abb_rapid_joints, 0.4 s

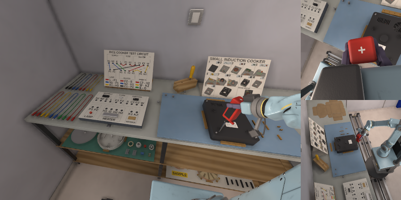R joints 58 -10 20 131 48 68 -127, 410 -74 266, 68 42 -61, 53 -85 0, 41. Torso joints 403. Base. Camera 23 198 598, 74 12 -67, 16 -99 0
MoveAbsJ [58.2,-9.6,19.9,131.1,48.2,68.5,-126.9], vmax, fine, tool0;
g_MoveTo 41.5;
Set_torso [403.4];
Set_base [0.0,0.0,0.0];

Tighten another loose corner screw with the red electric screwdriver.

MoveAbsJ [60.8,-2.0,13.1,123.2,40.4,74.9,-130.8], vmax, fine, tool0;
g_MoveTo 31.8;
Set_base [0.0,-0.2,0.0];
